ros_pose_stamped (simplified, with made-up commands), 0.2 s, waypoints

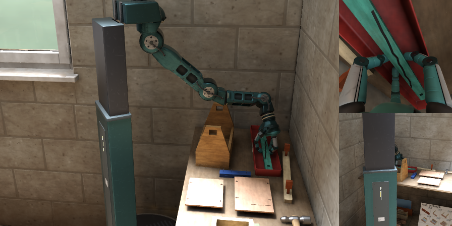R 551 -265 19, 1 1 -100, 1 100 1, 34, tips 0 -24 150, 26 15 152, -19 11 150. Base. Camera -508 -1660 921, 34 86 -38, 93 -38 -1
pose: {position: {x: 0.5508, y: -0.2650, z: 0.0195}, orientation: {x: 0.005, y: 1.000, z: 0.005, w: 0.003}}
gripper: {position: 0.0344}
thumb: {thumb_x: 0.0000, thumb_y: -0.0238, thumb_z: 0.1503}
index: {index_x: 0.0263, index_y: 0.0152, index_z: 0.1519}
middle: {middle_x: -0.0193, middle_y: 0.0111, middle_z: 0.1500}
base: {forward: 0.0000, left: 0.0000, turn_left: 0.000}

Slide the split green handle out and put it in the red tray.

pose: {position: {x: 0.5505, y: -0.2647, z: 0.0190}, orientation: {x: 0.005, y: 1.000, z: 0.005, w: 0.003}}
gripper: {position: 0.0410}
thumb: {thumb_x: 0.0000, thumb_y: -0.0319, thumb_z: 0.1519}
index: {index_x: 0.0268, index_y: 0.0157, index_z: 0.1515}
middle: {middle_x: -0.0268, middle_y: 0.0157, middle_z: 0.1516}
base: {forward: 0.0001, left: 0.0000, turn_left: 0.000}
